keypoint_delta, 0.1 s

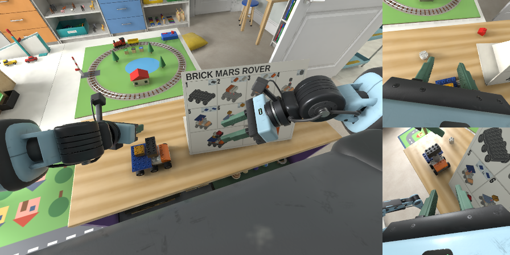R 99 359 239, -73 68 9, 13 1 99, 41. L -196 411 288, 8 73 68, 99 -1 -12, 53. Base. Camera 544, 0 82 57, 100 0 0

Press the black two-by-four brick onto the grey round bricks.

R500500500 L544472476473503510472503486 B500500500
